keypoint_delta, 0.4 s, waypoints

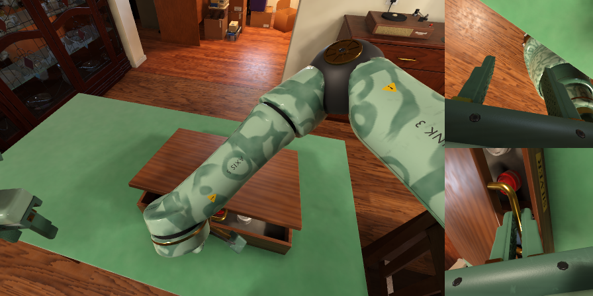R -37 470 203, 11 90 42, -23 43 -87, 8. L -356 399 138, 0 100 0, 100 0 10, 56. Base. Head -6 49. Camera 641, 0 75 66, 100 0 0

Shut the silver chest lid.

R498549490498504493499499501 L500500500 B500500500
